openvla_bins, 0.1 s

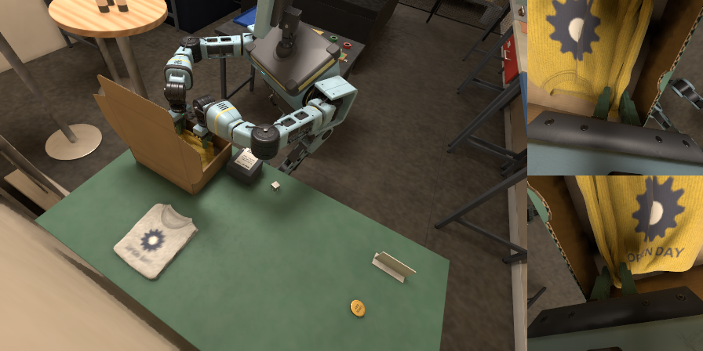R -386 -213 1160, -15 62 77, -50 62 -60, 18. L -259 -144 1125, -14 63 76, 50 -62 60, 18. Base. Camera 900, 10 -58 -81

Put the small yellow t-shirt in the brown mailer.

129 128 128 129 129 128 41 128 127 128 130 129 127 42 128 128 128
